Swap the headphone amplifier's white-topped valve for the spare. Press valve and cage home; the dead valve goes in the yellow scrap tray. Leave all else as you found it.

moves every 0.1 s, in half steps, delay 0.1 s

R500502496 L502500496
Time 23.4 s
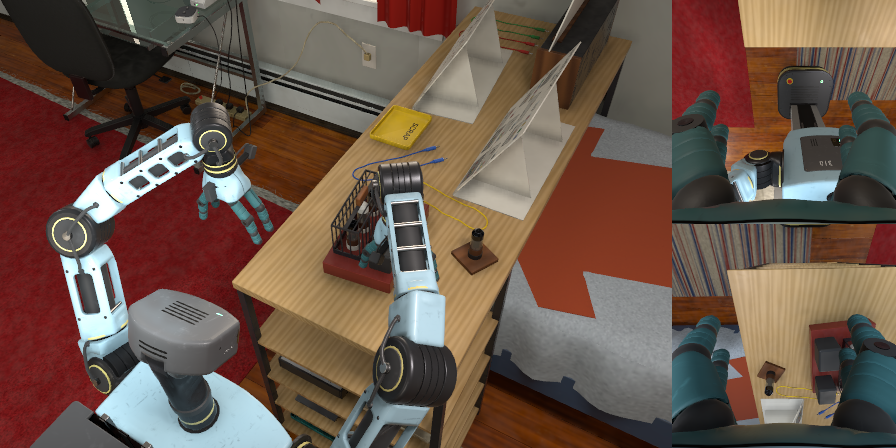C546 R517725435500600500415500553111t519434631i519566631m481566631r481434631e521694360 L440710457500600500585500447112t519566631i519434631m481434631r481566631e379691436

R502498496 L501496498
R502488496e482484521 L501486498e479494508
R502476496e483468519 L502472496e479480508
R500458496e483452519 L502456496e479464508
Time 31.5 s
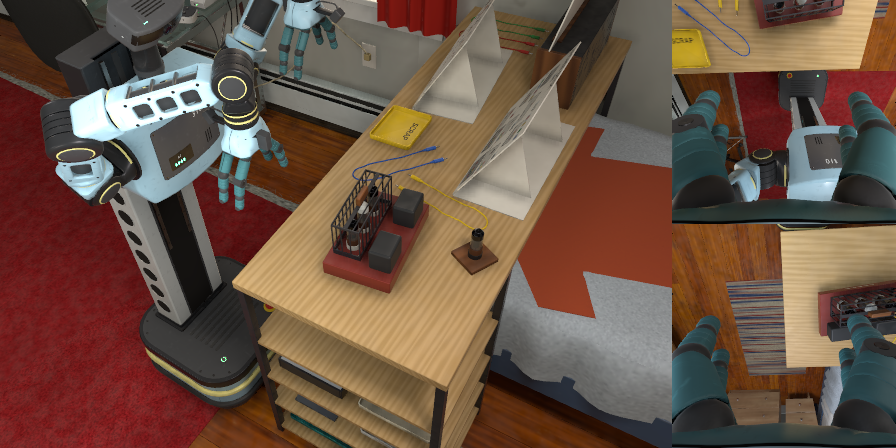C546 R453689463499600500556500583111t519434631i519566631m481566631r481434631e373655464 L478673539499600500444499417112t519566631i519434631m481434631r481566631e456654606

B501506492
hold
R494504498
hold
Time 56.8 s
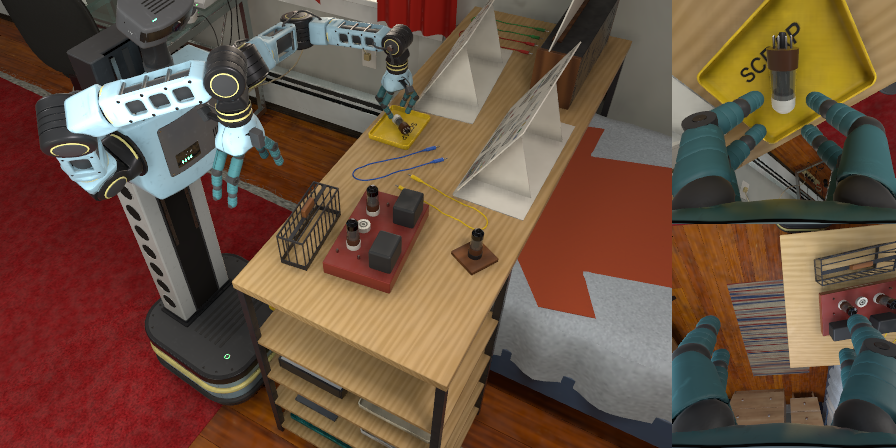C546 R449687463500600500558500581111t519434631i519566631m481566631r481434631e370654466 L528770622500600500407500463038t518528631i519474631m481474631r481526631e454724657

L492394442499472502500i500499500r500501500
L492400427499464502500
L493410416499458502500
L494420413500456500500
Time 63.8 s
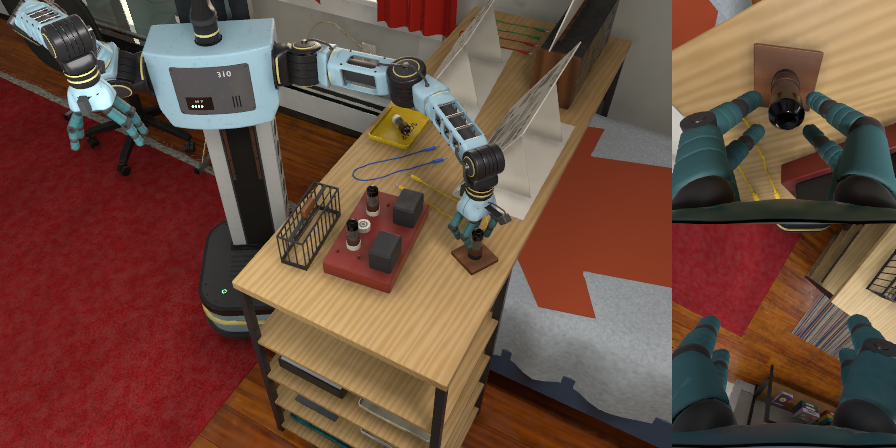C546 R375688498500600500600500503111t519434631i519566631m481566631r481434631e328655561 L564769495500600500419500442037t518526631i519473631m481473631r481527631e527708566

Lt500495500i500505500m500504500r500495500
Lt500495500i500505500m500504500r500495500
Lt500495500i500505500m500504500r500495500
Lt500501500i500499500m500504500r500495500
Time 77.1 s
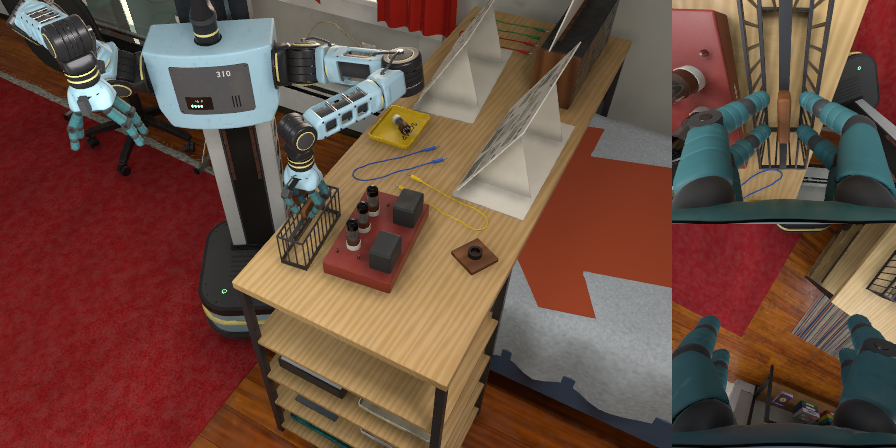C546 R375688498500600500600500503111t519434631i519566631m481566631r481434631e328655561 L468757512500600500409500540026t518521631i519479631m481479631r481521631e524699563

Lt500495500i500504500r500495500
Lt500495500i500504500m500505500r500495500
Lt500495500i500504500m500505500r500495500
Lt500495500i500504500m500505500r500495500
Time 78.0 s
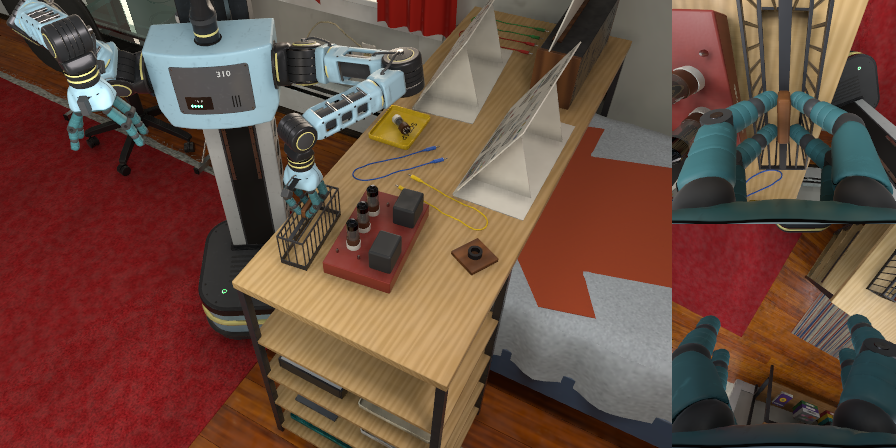C546 R375688498500600500600500503111t519434631i519566631m481566631r481434631e328655561 L468757512500600500409500540008t518512631i519488631m481487631r481512631e524699563

Lt500466475i500546458m500547457r500454457
Li500545458m500546457
L497496503
L497490503
L497478503
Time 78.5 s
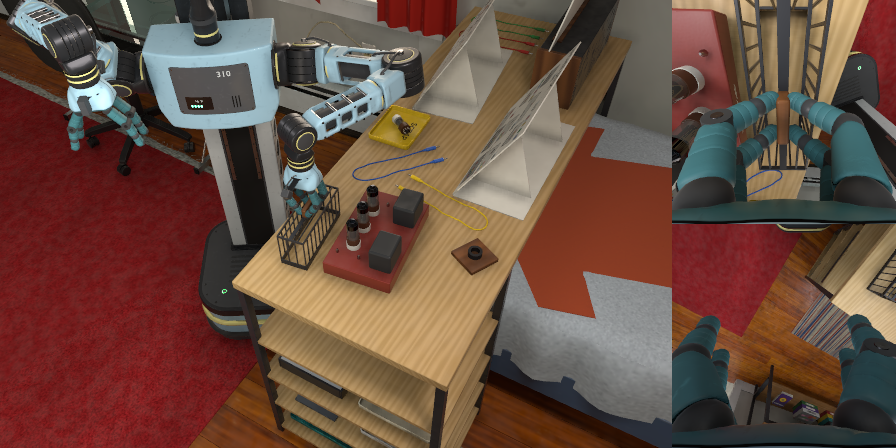C546 R375688498500600500600500503111t519434631i519566631m481566631r481434631e328655561 L468758512500600500409500541005t518509630i519489630m481489631r481510630e524699563

L497470503
L497474503
hold
hold
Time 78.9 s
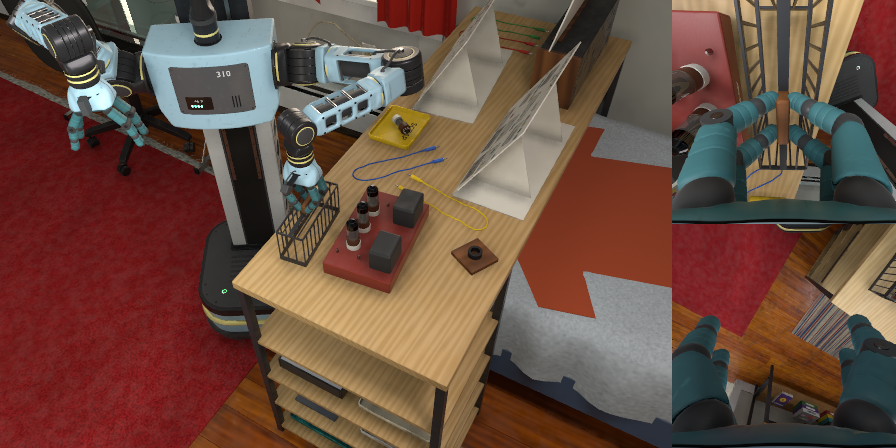C546 R375688497500600500600500503111t519434631i519566631m481566631r481434631e328655561 L468754512500600500409500541005t518509630i519489630m481489631r481510630e524698564

L497498503
hold
hold
L497480503
L497458503498500499500
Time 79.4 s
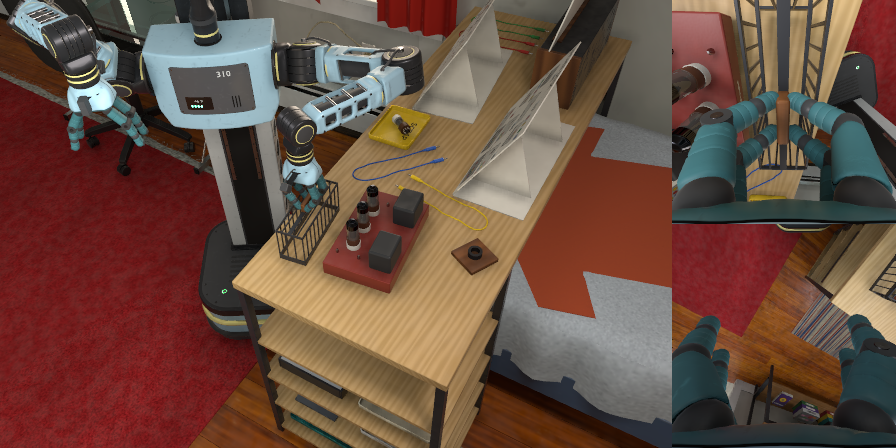C546 R375688497500600500600500503111t519434631i519566631m481566631r481434631e328655561 L468753512500600500409500541005t518509630i519489630m481489631r481510630e524698564

L497428503t500468477i500545457e495478502
L497406503e492470503
L506388502e492470503
L519384502e493472506
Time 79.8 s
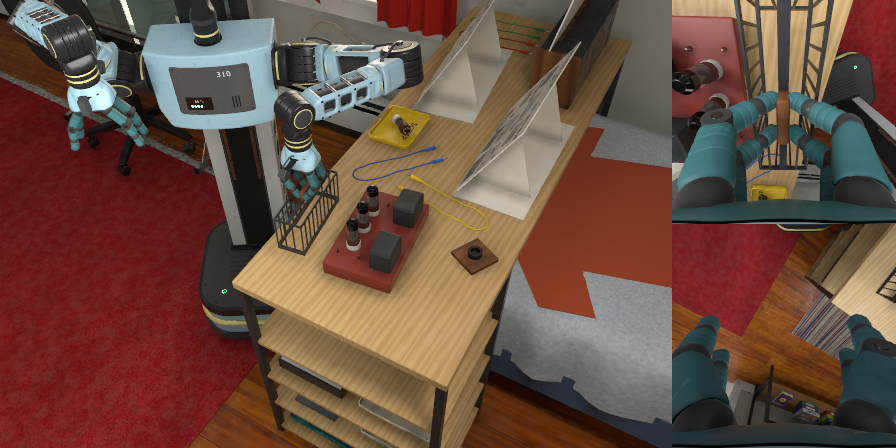C546 R375688497500600500600500503111t519434631i519566631m481566631r481434631e328655561 L468741512500600499409500540005t518510630i519489630m481489631r481510630e523695564

L544390499
L567404496501502498500
L592426494
L605448493
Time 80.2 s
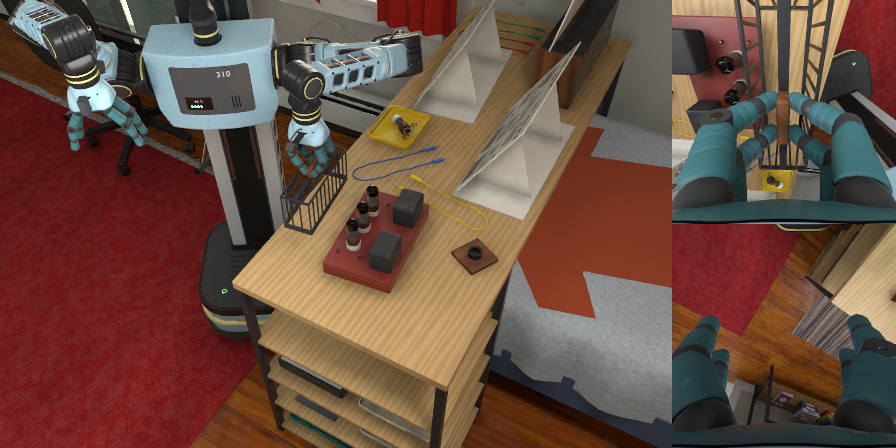C546 R375688498500600500600500503111t519434631i519566631m481566631r481434631e328655561 L476724511500600499409500541005t518510630i519489630m481489631r481510630e523690567

L612468492500502500500
L610486493
L587504496501502498500
L559518499
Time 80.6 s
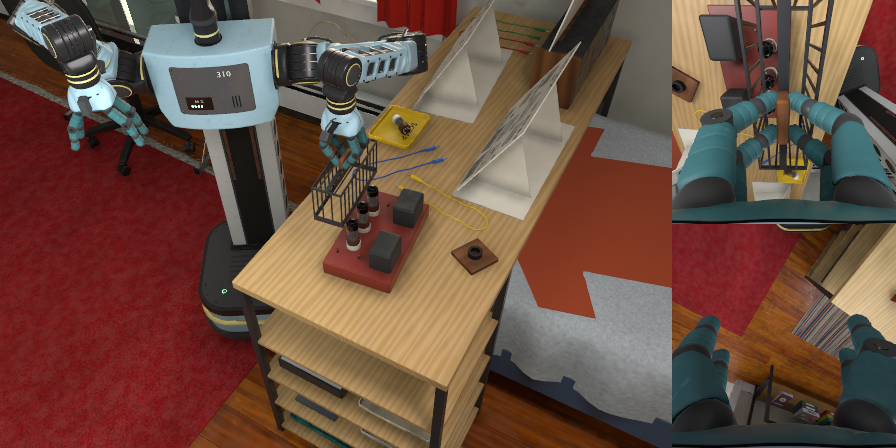C546 R375688497500600500600500503111t519434631i519566631m481566631r481434631e328655561 L494718509499600499409499542005t518510630i519489630m481489631r481510630e527693572

L530518502
L512512503
hold
hold
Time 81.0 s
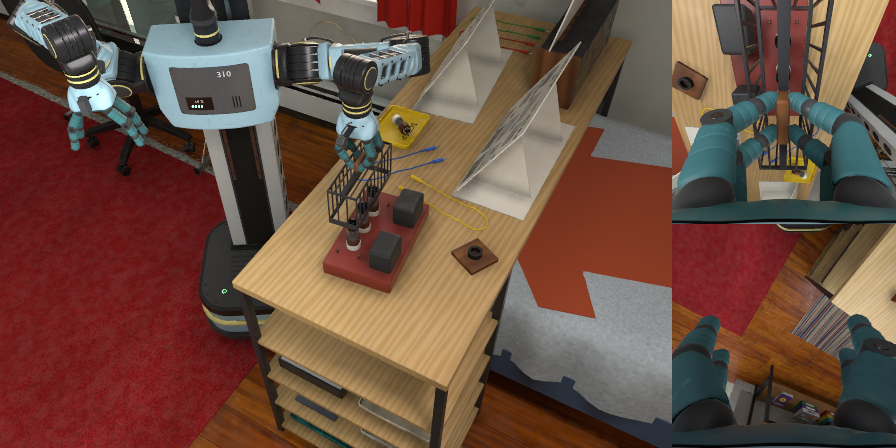C546 R375688497500600500600500503111t519434631i519566631m481566631r481434631e328655561 L500721509500600500409500542005t518510630i519489630m481489631r481510630e528696575

hold
L497516503
L495534502
L495560502e505514504
L497578503
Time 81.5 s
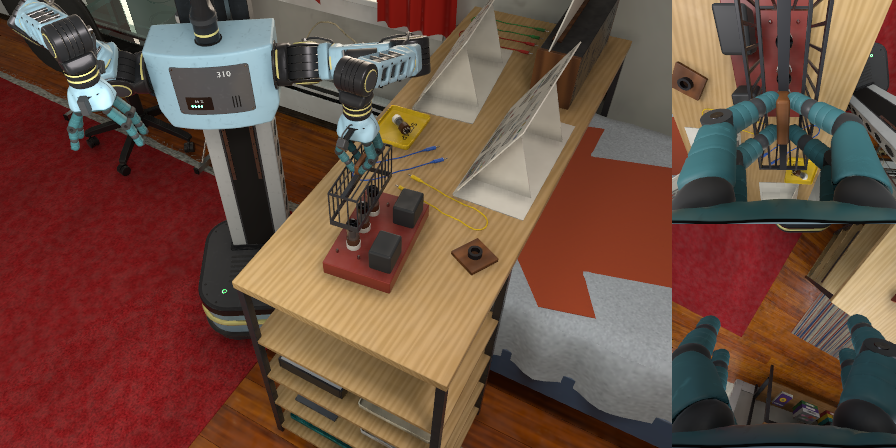C546 R375688498500600500600500503111t519434631i519566631m481566631r481434631e328655561 L501723509500600500409500542005t518510630i519489630m481489631r481510630e529697575

L497586503
L498584504t501468478m500546456
L496568505
L496552505
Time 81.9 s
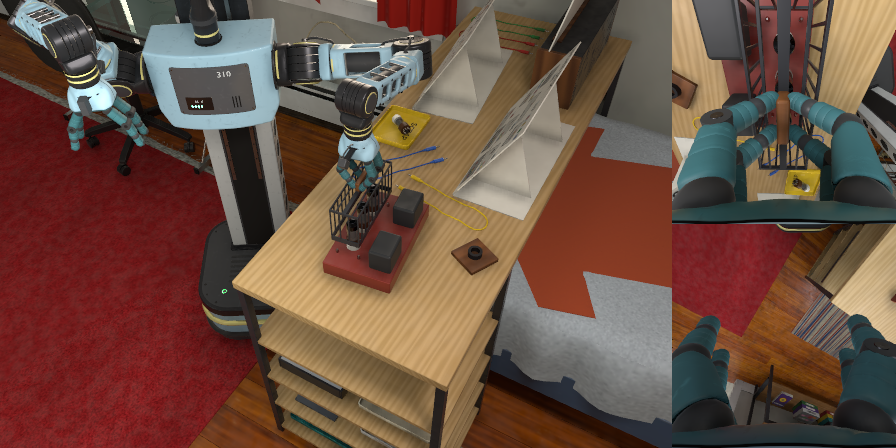C546 R375688497500600500600500503111t519434631i519566631m481566631r481434631e328655561 L501737508500600500409500542005t518510630i519489630m481489631r481510630e530701578

L496538505
L496530505
L497528503
L497526503
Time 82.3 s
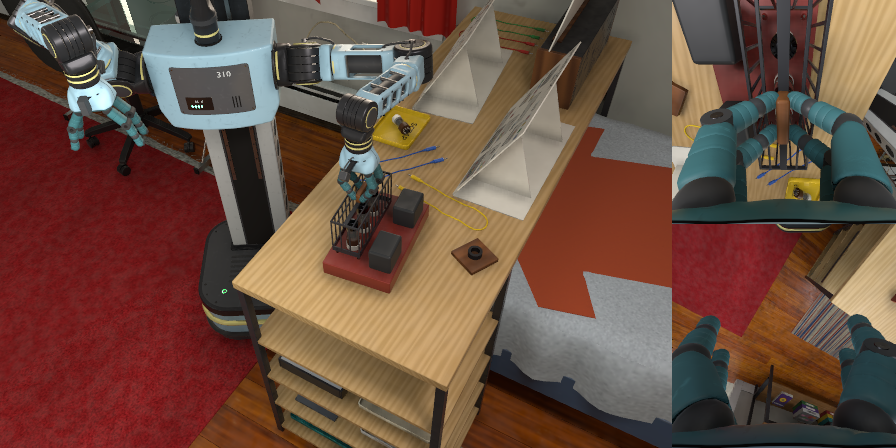C546 R375688497500600500600500503111t519434631i519566631m481566631r481434631e328655561 L501745509500600500409500542005t519509630i519489630m481489630r481510630e531703579

L497526503
L496526505
L497526503
Lt500467476i500545459m500546458
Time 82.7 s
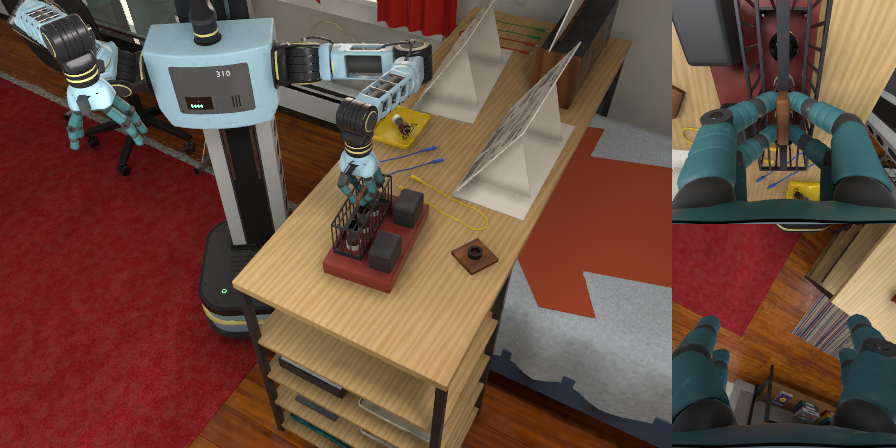C546 R374687498500600500600500503111t519434631i519566631m481566631r481434631e328655561 L500747509501600499409501542004t519509630i519489630m481489630r481510630e531704579

hold
hold
L498516504
L498508504
L497500503
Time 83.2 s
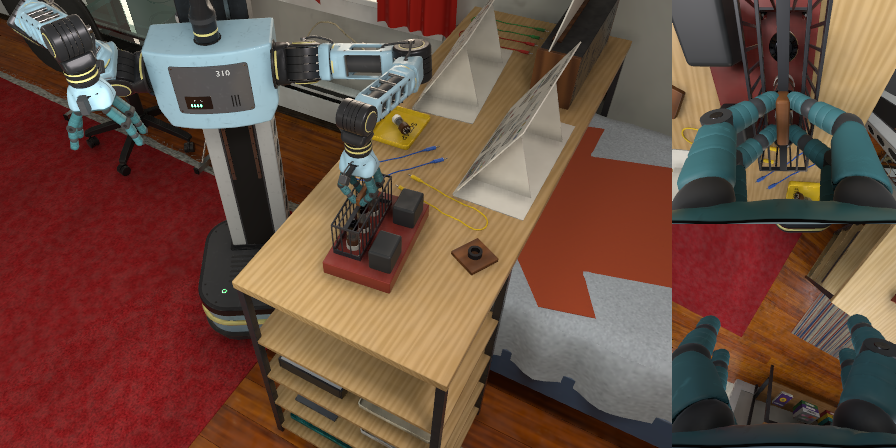C546 R374688498500600500600500503111t519434631i519566631m481566631r481434631e328655561 L500747508501600499409501542004t519509630i519489630m481489630r481510630e531704579

L497494503
L497492503
hold
hold
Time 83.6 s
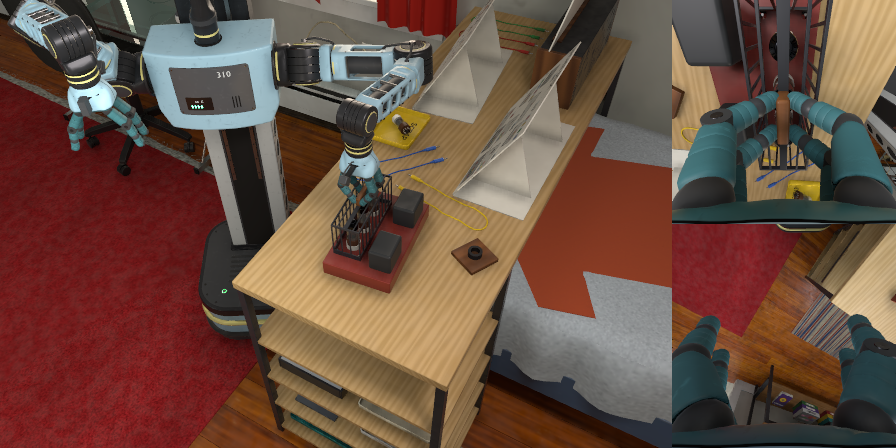C546 R375688497500600500600500503111t519434631i519566631m481566631r481434631e328656561 L500747508500600500409500542004t519509630i519489630m481489630r481510630e531704579

hold
L497496503
L497500503t500474483i500538471m500538471r500462471
Lt500490496i500515493m500515493r500485493
Lt500501500i500499500m500499500r500501500
L497502503t500503500i500497500m500497500r500503500
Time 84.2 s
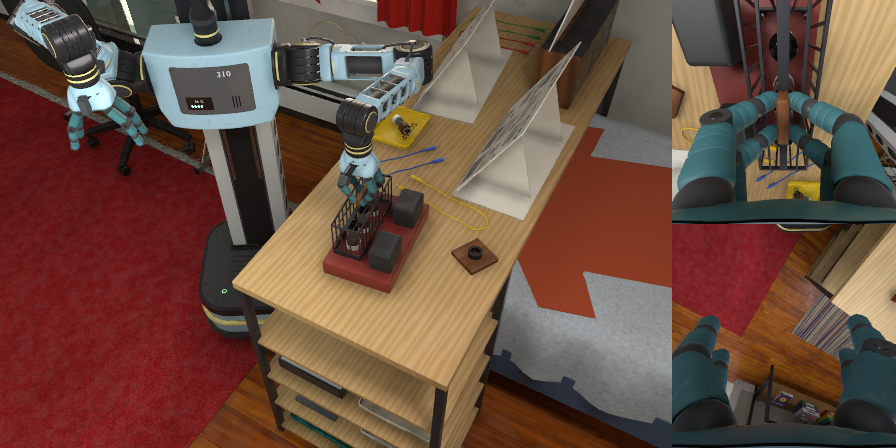C546 R375687498500600500600500503111t519434631i519566631m481566631r481434631e328655561 L500747508500600500409501542006t519510630i519488630m481488631r481511631e531704579

Lt500505500i500496500m500496500r500505500
Lt500518500i500483500m500483500r500518500
Lt500526500i500476500m500475500r500527500
Lt500520500i500480500m500480500r500521500
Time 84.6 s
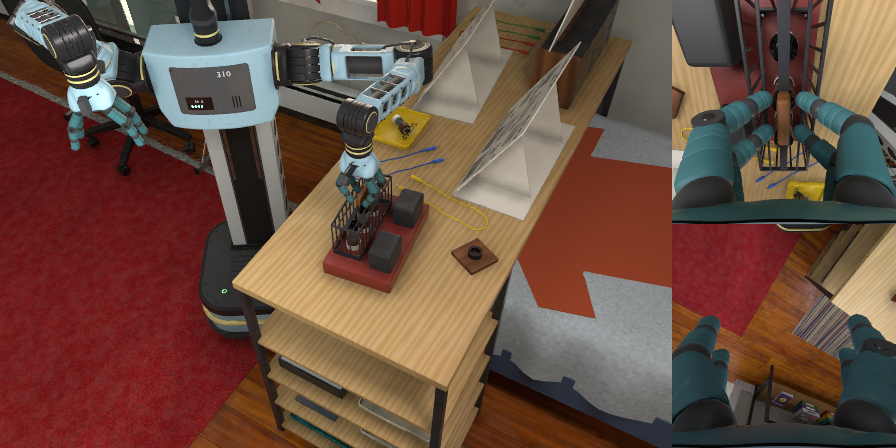C546 R375688497500600500600500503111t519434631i519566631m481566631r481434631e328655561 L501747508500600500409500542029t519523631i519477631m481478631r481522631e531704579

Lt500510500i500489500
Lr500504500
L497498503
L497484503
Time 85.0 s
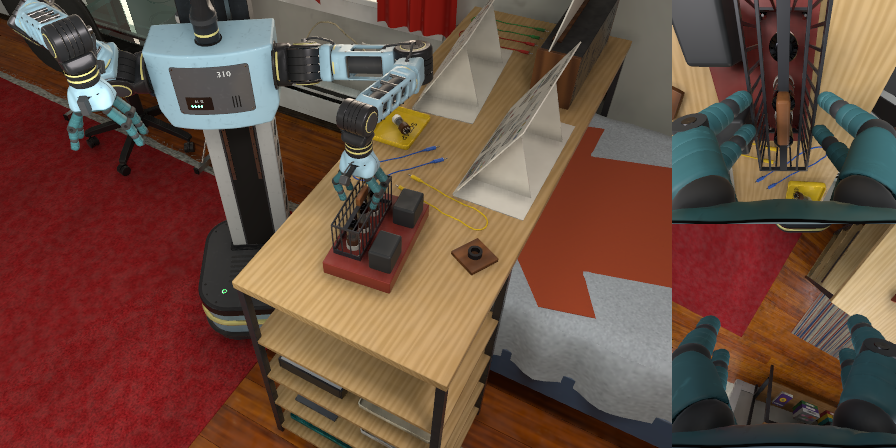C546 R375688498500600500600500503111t519434631i519566631m481566631r481434631e328655561 L500747508500600500409500542059t519538631i519463631m481463631r481538631e531704579

L497466503
L497442503
L497422503
L496408505
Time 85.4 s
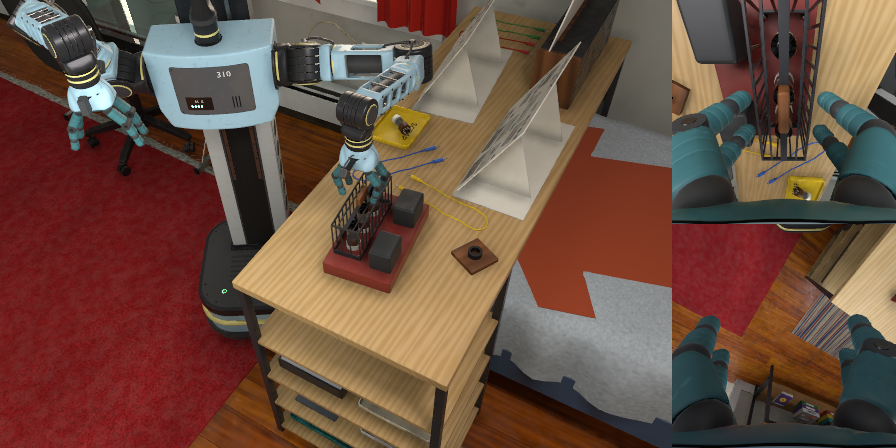C546 R375688498500600500600500503111t519434631i519566631m481566631r481434631e328655561 L501741508500600500409500542059t519538631i519462631m481462631r481538631e531703579

L496408505e485466474
L496420505e484464476
L497440503
L497464503
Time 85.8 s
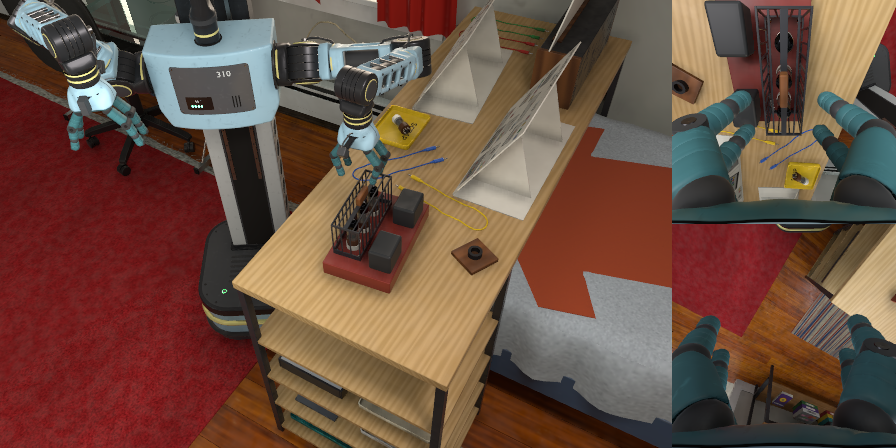C546 R375688498500600500600500503111t519434631i519566631m481566631r481434631e328655561 L501726509500600500409500542059t519538631i519462631m481462631r481538631e529698576

hold
hold
hold
hold
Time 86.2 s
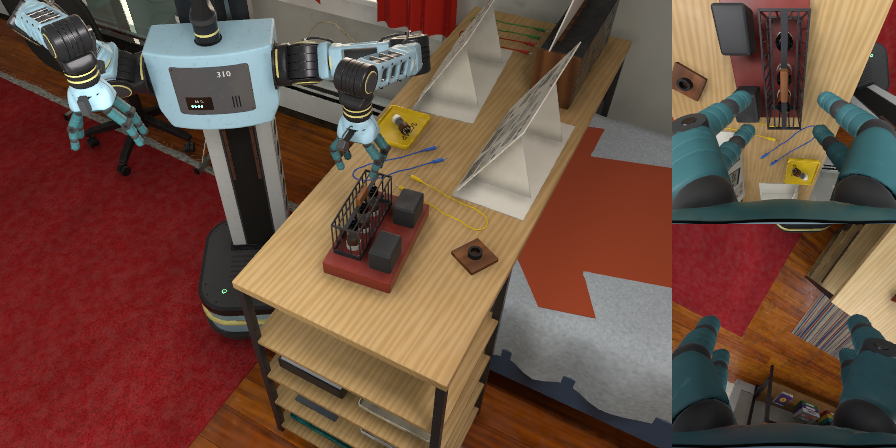C546 R375688497500600500600500503111t519434631i519566631m481566631r481434631e328655561 L501723508500600500409500542059t519538631i519462631m481462631r481538631e529696576

hold
hold
hold
hold
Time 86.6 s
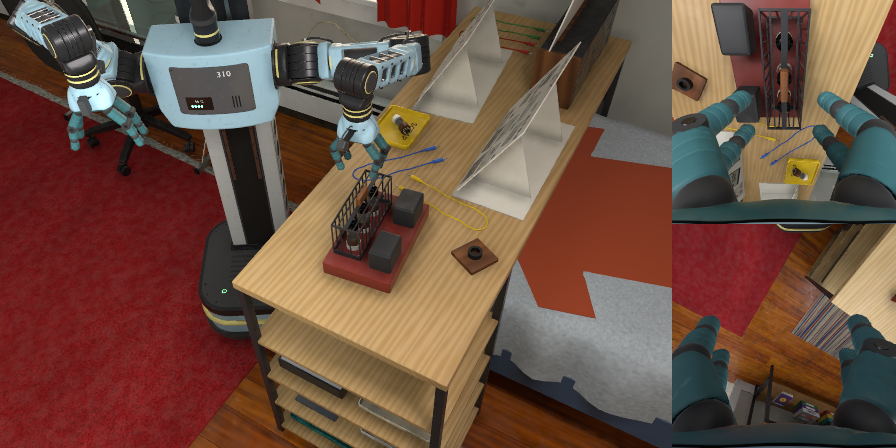C546 R375688498500600500600500503111t519434631i519566631m481566631r481434631e328655561 L501723508500600500409500542059t519538631i519462631m481462631r481538631e529696576

hold
hold
hold
hold
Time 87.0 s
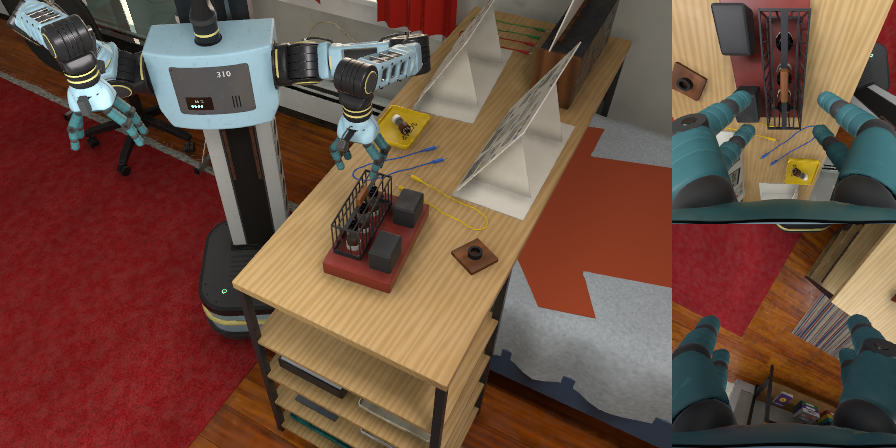C546 R375688498500600500600500503111t519434631i519566631m481566631r481434631e328655561 L501723508500600500409500542059t519538631i519462631m481462631r481538631e529696576

done
